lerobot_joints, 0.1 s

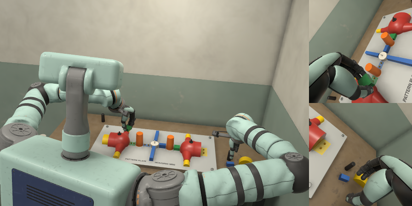R joints 89 88 -81 107 88 -61 67, 570 -335 102, 0 0 -100, 100 -1 0, 42, tips 12 12 105, 18 67 106, 3 67 105. L joints 90 55 -59 123 97 -110 112, 486 80 152, 0 0 -100, -99 15 0, 20, tips 14 -21 105, 18 -53 105, 4 -54 105. Torso joints 193. Base. Camera -382 -383 760, 83 33 -45, 39 -92 4
{"right_j1.pos": 89.4, "right_j2.pos": 88.0, "right_j3.pos": -80.5, "right_j4.pos": 106.8, "right_j5.pos": 88.1, "right_j6.pos": -61.5, "right_j7.pos": 67.0, "right_grip.pos": 52, "right_thumb_x.pos": 12.1, "right_thumb_y.pos": 12.1, "right_thumb_z.pos": 104.5, "right_index_x.pos": 18.0, "right_index_y.pos": 66.7, "right_index_z.pos": 105.6, "right_middle_x.pos": 2.9, "right_middle_y.pos": 66.6, "right_middle_z.pos": 105.4, "left_j1.pos": 90.5, "left_j2.pos": 55.2, "left_j3.pos": -58.8, "left_j4.pos": 123.1, "left_j5.pos": 97.0, "left_j6.pos": -109.7, "left_j7.pos": 111.6, "left_grip.pos": 25, "left_thumb_x.pos": 13.6, "left_thumb_y.pos": -20.9, "left_thumb_z.pos": 104.6, "left_index_x.pos": 18.3, "left_index_y.pos": -53.0, "left_index_z.pos": 105.5, "left_middle_x.pos": 4.0, "left_middle_y.pos": -53.6, "left_middle_z.pos": 104.9, "t1.pos": 193.0, "forward.pos": 0.0, "left.pos": 0.0, "turn_left.pos": 0.0}

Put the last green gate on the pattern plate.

{"right_j1.pos": 89.6, "right_j2.pos": 87.3, "right_j3.pos": -80.8, "right_j4.pos": 106.4, "right_j5.pos": 87.3, "right_j6.pos": -62.9, "right_j7.pos": 70.1, "right_grip.pos": 69, "right_thumb_x.pos": 13.1, "right_thumb_y.pos": 3.6, "right_thumb_z.pos": 104.5, "right_index_x.pos": 18.0, "right_index_y.pos": 75.2, "right_index_z.pos": 105.6, "right_middle_x.pos": 3.9, "right_middle_y.pos": 75.1, "right_middle_z.pos": 105.4, "left_j1.pos": 90.4, "left_j2.pos": 55.1, "left_j3.pos": -59.1, "left_j4.pos": 122.4, "left_j5.pos": 96.7, "left_j6.pos": -109.7, "left_j7.pos": 111.8, "left_grip.pos": 7, "left_thumb_x.pos": 13.9, "left_thumb_y.pos": -36.8, "left_thumb_z.pos": 100.1, "left_index_x.pos": 17.6, "left_index_y.pos": -43.0, "left_index_z.pos": 102.3, "left_middle_x.pos": 4.1, "left_middle_y.pos": -48.1, "left_middle_z.pos": 102.7, "t1.pos": 193.0, "forward.pos": 0.0, "left.pos": -0.1, "turn_left.pos": 0.0}
